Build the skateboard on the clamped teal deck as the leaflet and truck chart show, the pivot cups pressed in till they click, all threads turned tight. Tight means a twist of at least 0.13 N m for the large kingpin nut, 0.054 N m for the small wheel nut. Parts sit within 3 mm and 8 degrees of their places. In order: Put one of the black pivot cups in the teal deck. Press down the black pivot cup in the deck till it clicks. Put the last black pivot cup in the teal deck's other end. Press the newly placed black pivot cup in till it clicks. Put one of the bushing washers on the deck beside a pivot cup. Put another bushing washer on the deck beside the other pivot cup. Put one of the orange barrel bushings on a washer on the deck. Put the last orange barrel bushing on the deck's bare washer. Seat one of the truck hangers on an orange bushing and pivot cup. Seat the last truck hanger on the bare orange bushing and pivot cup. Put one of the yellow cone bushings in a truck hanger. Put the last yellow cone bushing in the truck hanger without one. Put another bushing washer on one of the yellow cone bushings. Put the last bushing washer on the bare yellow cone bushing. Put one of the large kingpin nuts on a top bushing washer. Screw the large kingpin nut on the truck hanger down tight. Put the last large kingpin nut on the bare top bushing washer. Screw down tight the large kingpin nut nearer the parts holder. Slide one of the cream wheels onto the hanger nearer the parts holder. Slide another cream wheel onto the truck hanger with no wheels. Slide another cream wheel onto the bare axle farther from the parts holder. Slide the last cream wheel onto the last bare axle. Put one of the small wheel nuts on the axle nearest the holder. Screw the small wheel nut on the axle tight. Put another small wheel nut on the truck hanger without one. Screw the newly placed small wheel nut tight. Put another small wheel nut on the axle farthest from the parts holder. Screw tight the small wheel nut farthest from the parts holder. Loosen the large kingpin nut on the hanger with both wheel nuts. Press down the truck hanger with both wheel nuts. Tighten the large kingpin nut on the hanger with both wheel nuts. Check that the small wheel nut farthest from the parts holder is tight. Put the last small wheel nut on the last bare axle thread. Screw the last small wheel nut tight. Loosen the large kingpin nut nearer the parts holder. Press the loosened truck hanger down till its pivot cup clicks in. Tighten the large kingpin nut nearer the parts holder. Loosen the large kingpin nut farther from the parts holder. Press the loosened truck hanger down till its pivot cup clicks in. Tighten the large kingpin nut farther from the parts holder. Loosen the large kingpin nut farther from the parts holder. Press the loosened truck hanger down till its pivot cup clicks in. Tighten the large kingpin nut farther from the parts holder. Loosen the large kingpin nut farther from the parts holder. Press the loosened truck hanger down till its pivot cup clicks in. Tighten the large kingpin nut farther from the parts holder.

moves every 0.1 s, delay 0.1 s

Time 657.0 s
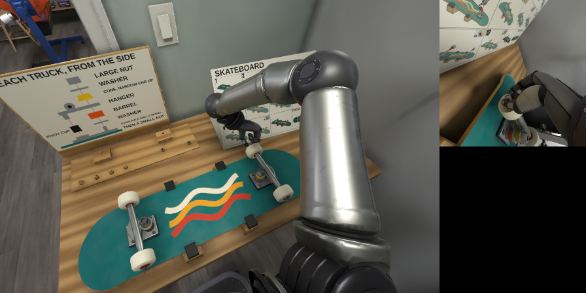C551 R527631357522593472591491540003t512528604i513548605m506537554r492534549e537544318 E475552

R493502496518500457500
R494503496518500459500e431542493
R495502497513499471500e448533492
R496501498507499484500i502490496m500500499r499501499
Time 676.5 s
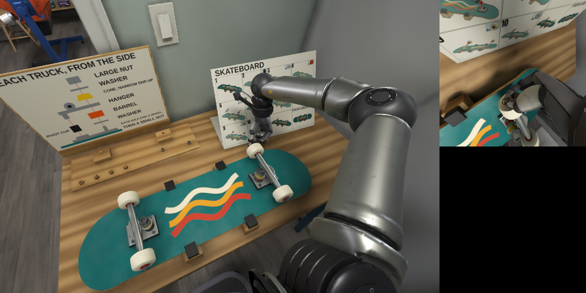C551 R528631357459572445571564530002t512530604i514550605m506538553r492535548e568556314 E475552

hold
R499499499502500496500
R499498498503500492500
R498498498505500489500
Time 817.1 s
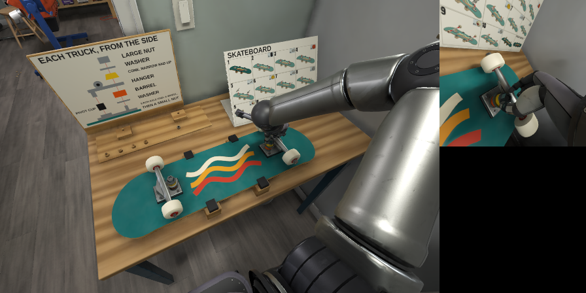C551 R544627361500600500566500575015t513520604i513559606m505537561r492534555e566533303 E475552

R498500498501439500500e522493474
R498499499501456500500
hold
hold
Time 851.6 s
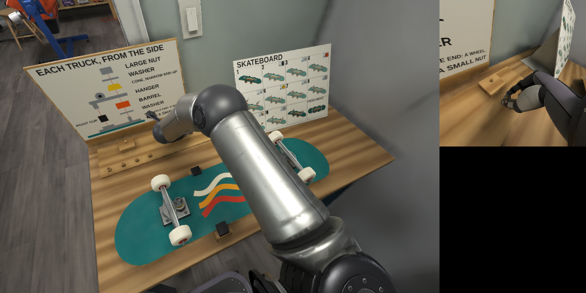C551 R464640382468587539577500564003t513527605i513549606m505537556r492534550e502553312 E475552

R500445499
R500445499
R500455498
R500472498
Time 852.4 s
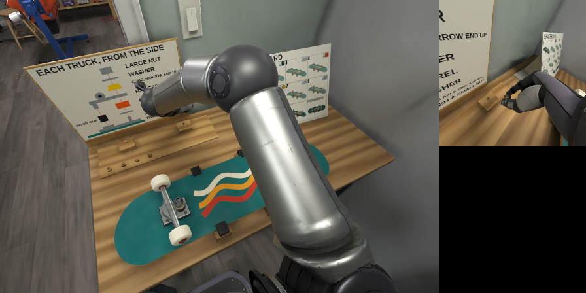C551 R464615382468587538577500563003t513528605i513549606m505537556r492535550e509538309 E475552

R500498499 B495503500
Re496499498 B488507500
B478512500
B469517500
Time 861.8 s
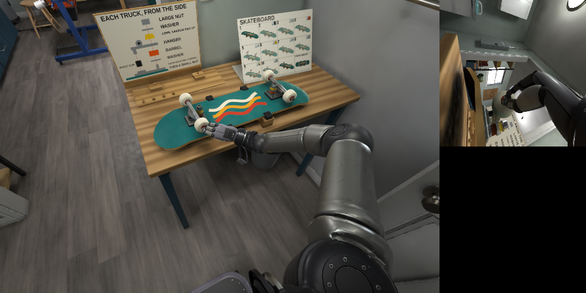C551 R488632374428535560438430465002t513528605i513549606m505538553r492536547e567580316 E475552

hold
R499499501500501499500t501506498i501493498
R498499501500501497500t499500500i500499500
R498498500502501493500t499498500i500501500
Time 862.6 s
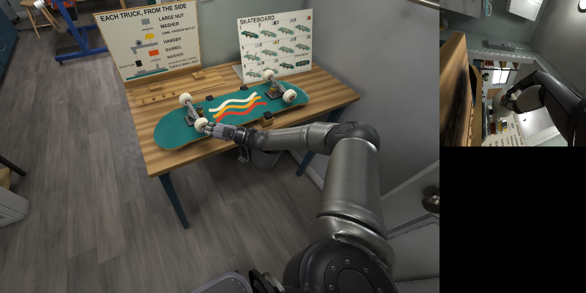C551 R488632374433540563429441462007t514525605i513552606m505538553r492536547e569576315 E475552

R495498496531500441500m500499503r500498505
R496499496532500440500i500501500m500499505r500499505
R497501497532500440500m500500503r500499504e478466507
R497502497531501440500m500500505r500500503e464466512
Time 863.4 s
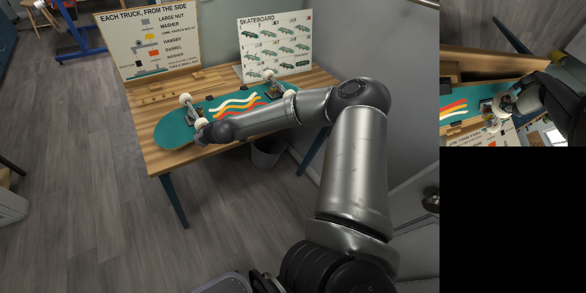C551 R487632374492533594443576469015t513520605i513558606m506536561r492534555e556553318 E475552

R499504499532501440500
R499504499532501440500
R500505498531502440500
R501505498531501440500
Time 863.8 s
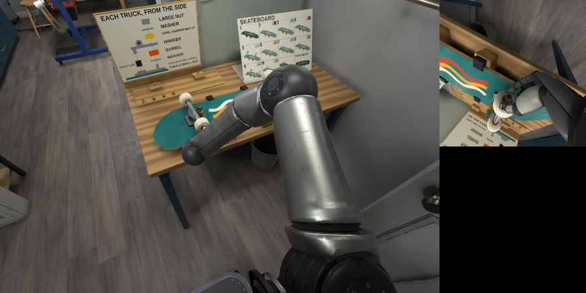C551 R488632374502496600506600504015t513520605i513558606m506536562r492534555e526552320 E475552

R501505498530501443500
R499503498522501459500
hold
hold
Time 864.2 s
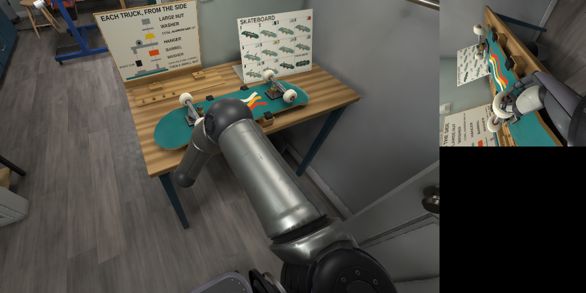C551 R488633374490465593563570534015t513520605i513558606m506536562r492534555e504566316 E475552

hold
hold
R500500499500500500500
Rt500506500i500494500
R500500498500500501500
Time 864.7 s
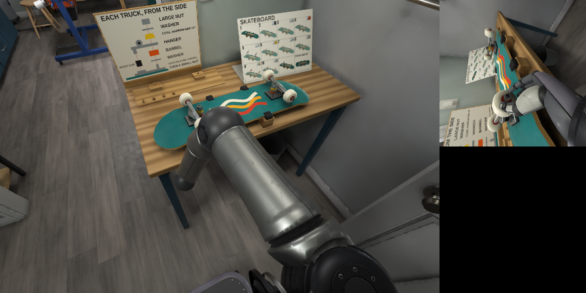C551 R487633374488462592567565536015t513520605i513558606m506536562r492534555e502569315 E475552

R499499498499500502500t500506500i500494500
Rt500505500i501494500
R499499499499500502500t500505500i501494500
R500499499499500502500t500505500i501494500
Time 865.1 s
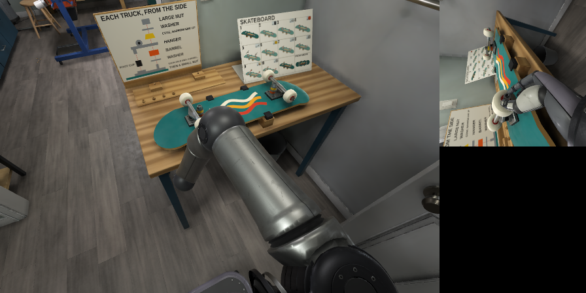C551 R487633374489462592566566535005t513526605i513552606m506536562r492534555e502568316 E475552

Rt500503499i500496499
R500499499499500502500t501508497i501493497m500500499r500500499
R499499499496500508500t501512495i502489495m500500497r500500497e503492501
R498498498490500519500i502488495
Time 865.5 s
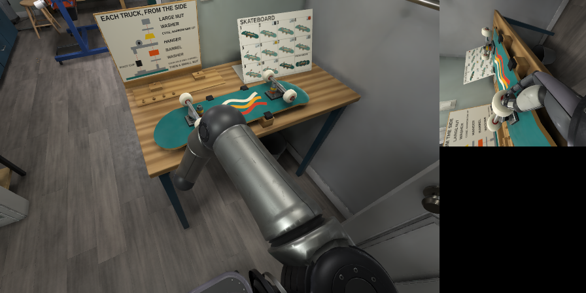C551 R487633374489463592565568535003t513528605i513550606m506536562r492534555e503568316 E475552

R497497497484500530500t501513496m500500497
R497496497480500539500i501489496m500500497r500500498
R496496497478500543500t502512496r500500498
R497495497477499545500m500500497r500500498
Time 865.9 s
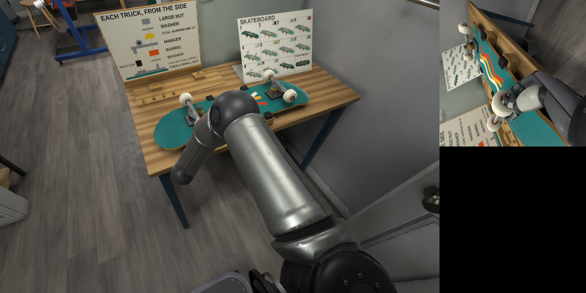C551 R487633374498476597543587523002t512528604i514549605m506537559r492534552e510559318 E475552

R497495497477499545500
R498495498477499545500m500500497r500500498
R499495498476499545500e571492499
R500495498476499545500
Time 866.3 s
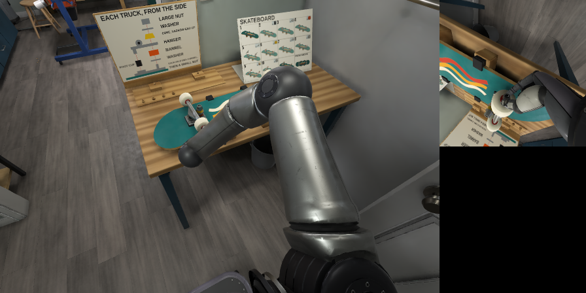C551 R486632374504503600493600497003t513527605i513548605m506537556r492534550e530551321 E475552

R500495499476499545500i502491497m500501498r500501499
R500495499477499545500
R501496499477499545500
R502497500477499545500
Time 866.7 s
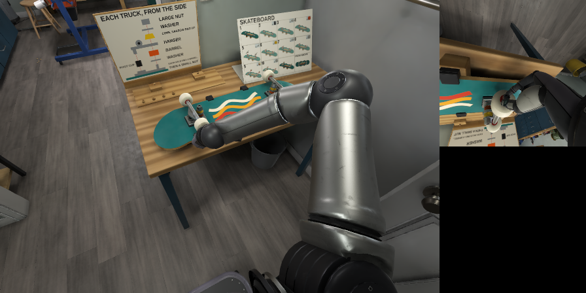C551 R486632374494531595446579471003t512527605i514547605m506537553r492534548e554553319 E475552

R502497500477499545500r500501499
R502498500477500545500
R502499501477500545500
R503500501476499545500
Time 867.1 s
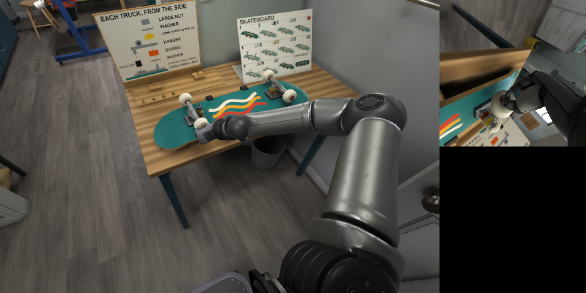C551 R486631374473547584416532456004t512527605i515547605m506538553r492535548e569561314 E475552

R503500501477499545500t504514496r499501499
R503501501477499545500
R502502501477500545500
R502503501477500545500
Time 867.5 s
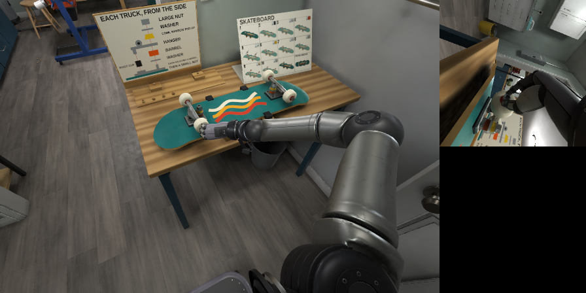C551 R487631374448548570415474455003t512527604i514547605m506538553r491536547e572570314 E475552

R502503500481500537500
R500502499488500523500
R499502499
hold
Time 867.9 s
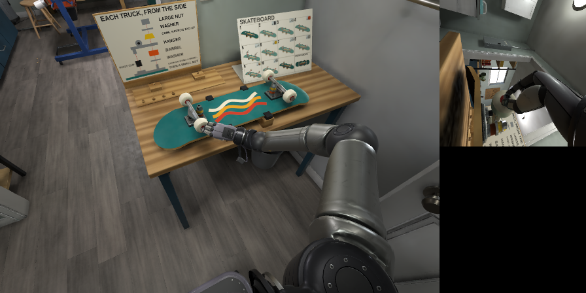C551 R487631374429536561436431466003t512528604i514548605m506538553r491536546e568579315 E475552

R498501498t505513496
R498501498500499500500
hold
hold
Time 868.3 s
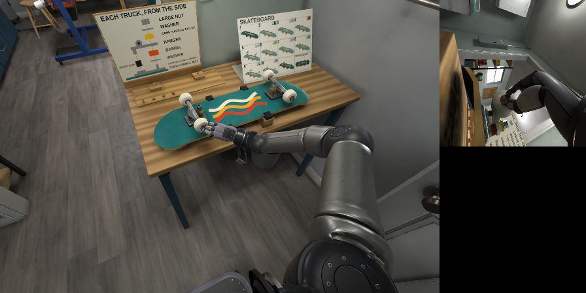C551 R487631374428535560438429467003t513528604i514548605m506538553r491536546e567580316 E475552

R498501498
hold
hold
hold
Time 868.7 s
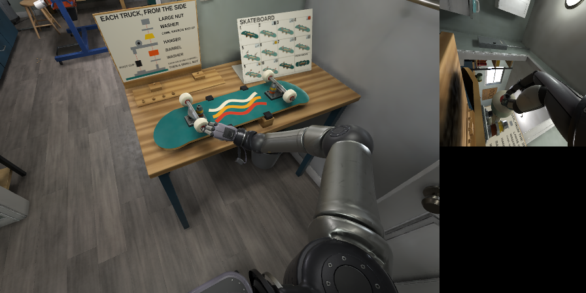C551 R487631374427535560438429466003t513528604i514548605m506538553r491536546e567580316 E475552

hold
hold
R499501498501500498500t504511497i501492497
R499501499502500496500t501504499i500497499
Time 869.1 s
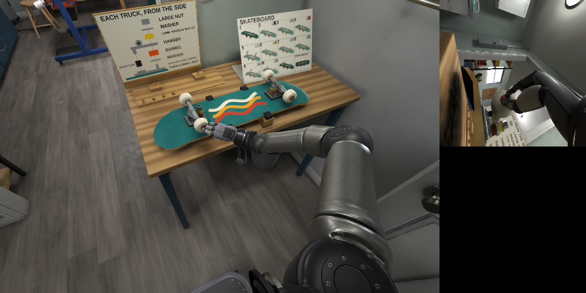C551 R487631374427535560438429466003t513528604i514548605m506538553r491536546e567580316 E475552

R499501498504500492500t500499500i500501500
R498500498507500486500t500498500i500502500
R497500498514501472500t500496500i500503500
R496499497522501456500t500496500i500503500
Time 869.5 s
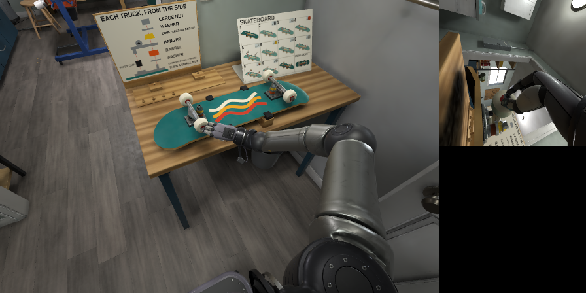C551 R487631374430537561433435464005t513526605i514550606m506538553r491536546e568579316 E475552

R495498497528500445500t500494500i499507500m500499504r500498503e512463493
R495498496531500441500t500496500m500500505r501497505
R496499497532500440500m500500506r501498506
R497500498532500439500m500500505r501499505
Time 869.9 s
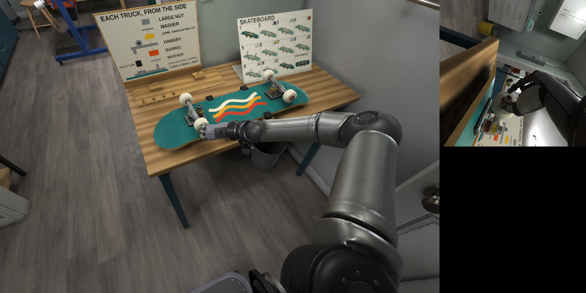C551 R486632374455550574412490453013t513521605i514556606m506537556r491535549e572568314 E475552

R497501498532501439500m500499504r500500504
R497502498532501439500i499500500m500499503r500500503
R498503498532501439500e424469517
R498503498532501439500
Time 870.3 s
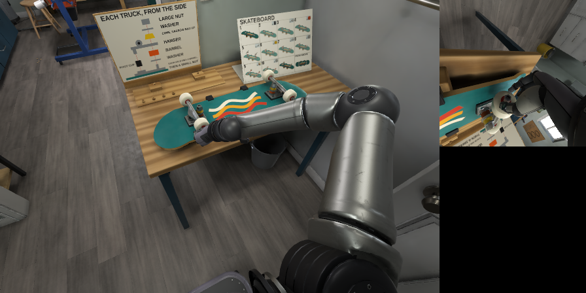C551 R486632374486539591432563463015t513520605i513558606m506536561r492534554e561556317 E475552

R499503499532501439500
R499504499532501439500
R500505499532501439500
R500505499532501439500
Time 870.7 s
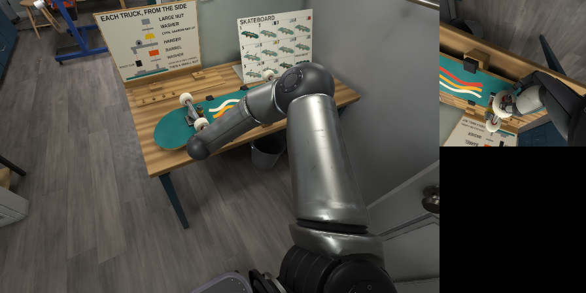C551 R487632374502505600491600495015t513520605i512558606m506536562r492534555e532550320 E475552

R501505498532501440500
R500504498531501443500
R499503497522501459500e456543485
hold
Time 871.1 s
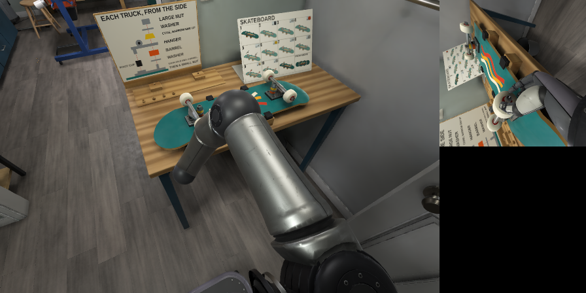C551 R488633374493469595556578530015t513520605i512558606m506536562r492534555e506563317 E475552

hold
hold
hold
hold
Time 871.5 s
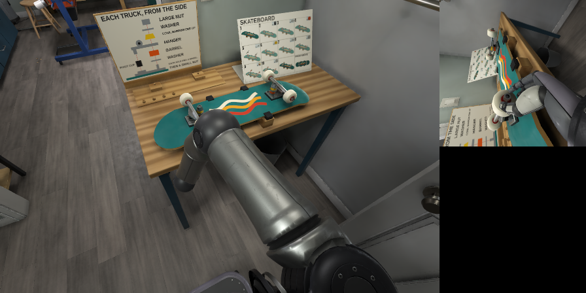C551 R487633374487461591569562537015t513520605i512558606m506536562r492534555e500569314 E475552

hold
Rt500505500i500494500
R500499499500500501500i501493500
R499499499500500502500t500505500i501493500
R499499499499500502500t500505500i501493500
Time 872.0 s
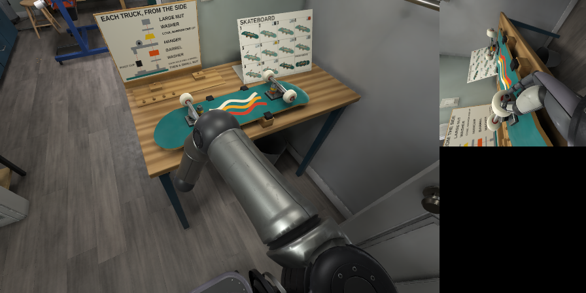C551 R487633374487461591569562537008t513524605i513553606m506536562r492534555e500569314 E475552

R499499499499500502500t500504500i501493500
R500499499499500502500t500505500i501493500
R500499499499500502500t500502499i500495498
R499498499498500504500t500506498i501492497m500500499r500500499
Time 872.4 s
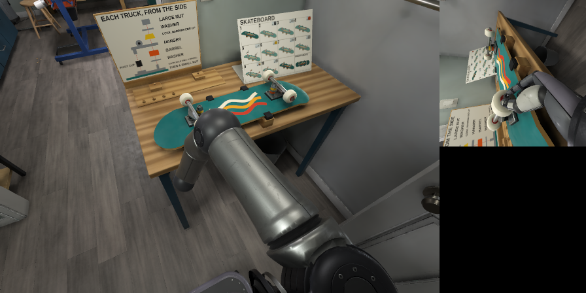C551 R487633374488462592568564536004t513527605i514549607m506536562r492534555e500569314 E475552

R498498499493500513500t501511496i502488494m500500497r500500497
R496497498487500525500t501513496i502488495
R495496497482500535500m500500497
R495495497479500542500m500500497r500500498
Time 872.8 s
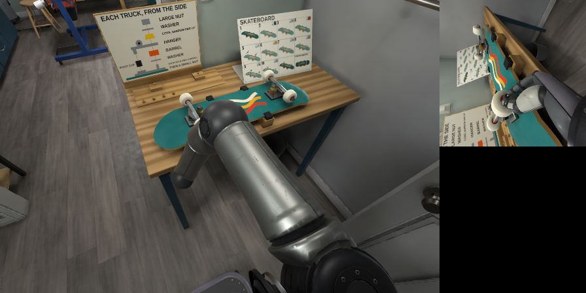C551 R487633374494469595555578529002t512527604i513548606m506536559r492534553e503565316 E475552

R496495497477499544500r500500498
R497495497476499546500m500500497r500500498
R497495497476499546500
R498494498476500546500t502511496m500500497r500500498
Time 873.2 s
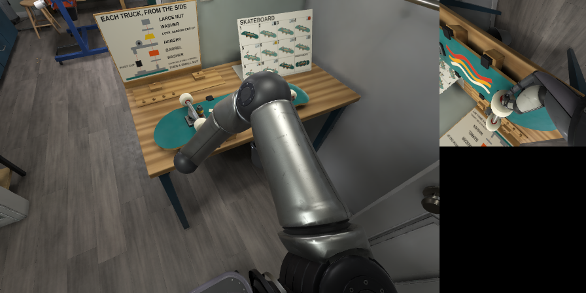C551 R486633374503495600509599505002t512527604i513548606m506536556r492534550e519553320 E475552

R499494498477500545500
R499495499477499545500
R500495499477499545500m500501499r500501498
R501495499476499546500
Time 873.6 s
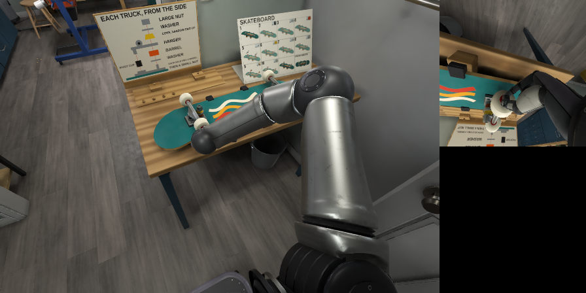C551 R486632373499524597458588478003t513526604i514546606m506536554r492534549e544551320 E475552

R501495500476499546500
R502496500477499546500
R502497500477499545500i502491496r500501499
R502498500477499545500
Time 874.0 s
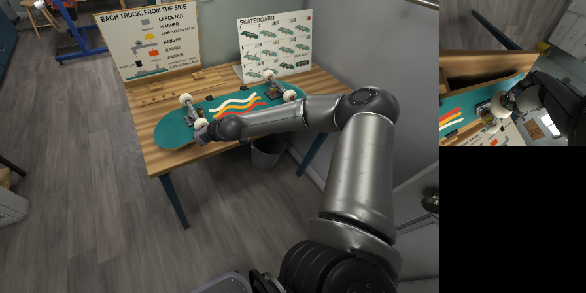C551 R486632373480544587422547459004t512525604i514546605m506537553r492535547e564558316 E475552

R503499501476499545500e520528492
R503500501476500546500
R503501501476499546500
R503501500476500546500
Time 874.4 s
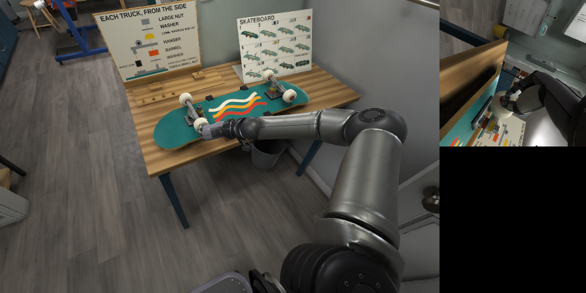C551 R486631374455550574412489453004t511526604i514546605m506537553r492536546e572567313 E475552

R502502500477500546500t504513497i501491497
R501503500478500543500
R500503500485499531500
R499502499492499517500
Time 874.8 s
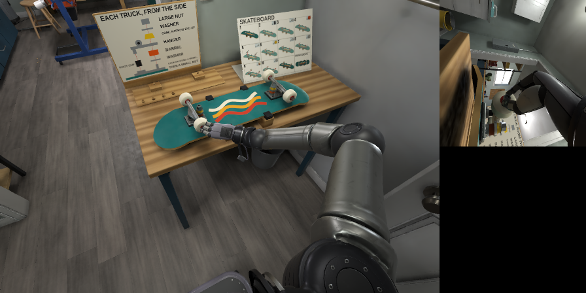C551 R487631374432539562431437464003t511527604i514547606m506537553r492536546e570578314 E475552

hold
hold
hold
hold
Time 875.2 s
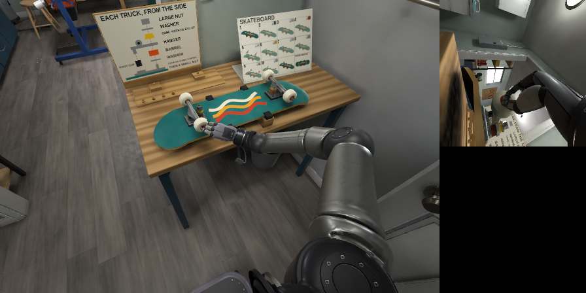C551 R487631374428534560438429466003t512527604i514548606m506537553r492536546e568581315 E475552

hold
R498501498500500498500t504509498i501491497
R500501499501500496500t501503499i500497499
R500501499503500492500t500499500i500501500
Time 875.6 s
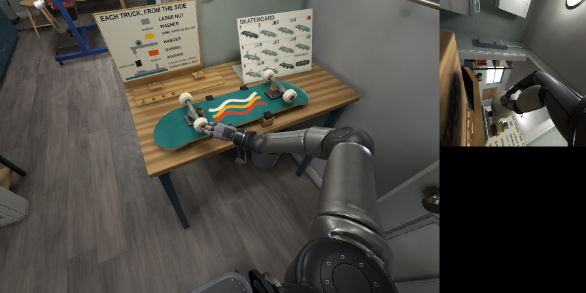C551 R487631374428535560438429466003t512527604i514548606m506537553r492536546e568581315 E475552

R499500499507500486500t500498500i500502500
R497499498515500472500t500496500i500502500
R496498498523500456500t500495500i500503500
R495498497529500445500t500494500i499509499m500499504r500499504
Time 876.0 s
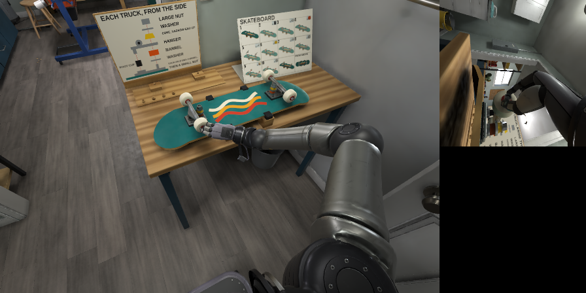C551 R487632374436542564425447460007t512525604i513551606m506537553r492536546e570578315 E475552

R495498497531500440500t500497500i499507499
R496499497532500439500t501498500m500498505r500499504
R496500497532501439500m499500505r500499505e474462509
R498501498532501438500m499500505r500499505e461465513
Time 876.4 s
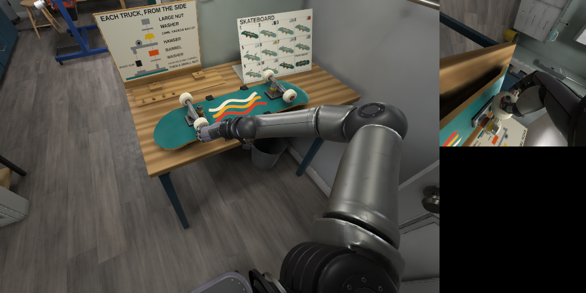C551 R486632374467549581414520453014t512521604i512558605m506536558r492535551e570564314 E475552

R498502497532501438500m500500502
R498503497532501438500m500500502e427470517
R498504498532501439500i500499500m500501501
R498504499533501439500
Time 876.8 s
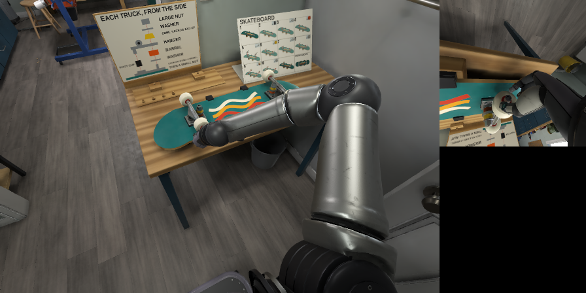C551 R487632374496527596452584474015t513520604i512559605m505536561r492534555e555554319 E475552

R498504499533501439500m500501501
R499505498532501438500e398519494
R500505499532501439500e404533487
R500505499532501439500
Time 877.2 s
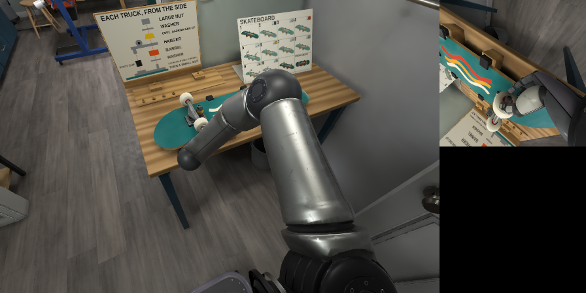C551 R487632374502489599520597510015t513520604i513558605m505537562r492534555e524553320 E475552

R500504498531501443500
R499503497522501459500
R498502497512501478500
hold
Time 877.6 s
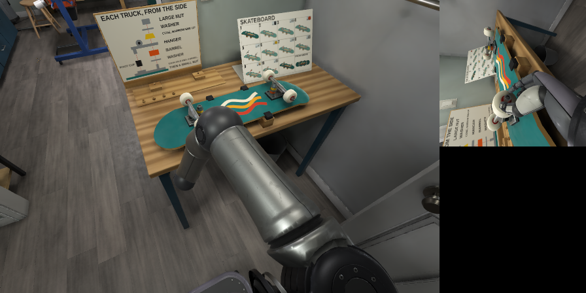C551 R487633374487461591569562537015t513520604i513558605m505537562r492534555e501568315 E475552

hold
hold
hold
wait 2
R501500499
